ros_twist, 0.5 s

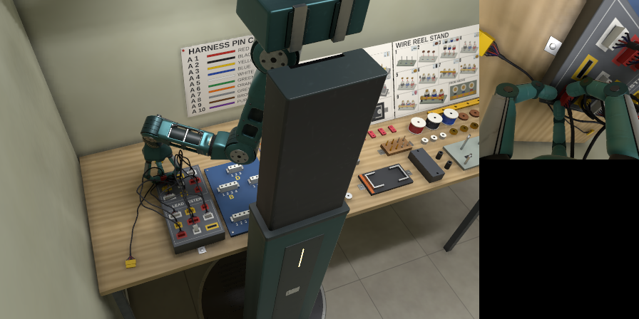R 288 272 828, -23 0 -97, -97 2 23, 19, tips 0 -13 136, 18 10 139, -17 10 139. Base. Camera -630 386 1924, 61 -26 -75, -38 -93 2

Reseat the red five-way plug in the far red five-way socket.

twist: {linear: {x: 0.000, y: 0.000, z: -0.009}, angular: {x: 0.00, y: 0.00, z: 0.00}}
gripper: {position: 0.004}
thumb: {thumb_x: 0.000, thumb_y: 0.000, thumb_z: 0.000}
index: {index_x: 0.000, index_y: 0.000, index_z: 0.000}
middle: {middle_x: 0.000, middle_y: 0.000, middle_z: 0.000}
cmd_vel: {linear: {x: 0.000, y: 0.000}, angular: {z: 0.000}}
